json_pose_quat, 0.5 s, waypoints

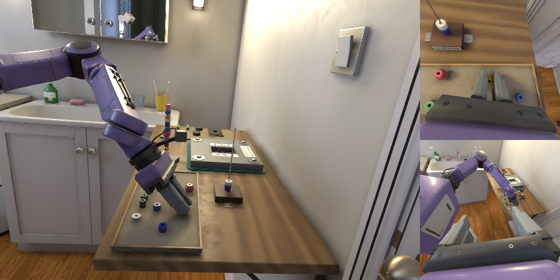R 366 -85 1277, -6 86 -50, 95 21 25, 94. L 622 331 890, 63 14 -77, 22 -98 0, 16. Camera 820 -150 1216, -29 91 -31, 94 33 9
{"right": {"position": [0.366, -0.085, 1.277], "rotation": [0.311, -0.493, -0.713, -0.389], "gripper": 0.094}, "left": {"position": [0.622, 0.331, 0.890], "rotation": [0.038, -0.934, -0.105, -0.339], "gripper": 0.016}}

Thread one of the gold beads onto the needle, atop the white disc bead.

{"right": {"position": [0.366, -0.085, 1.278]}, "left": {"position": [0.628, 0.344, 0.970], "rotation": [0.040, -0.933, -0.106, -0.342], "gripper": 0.011}}
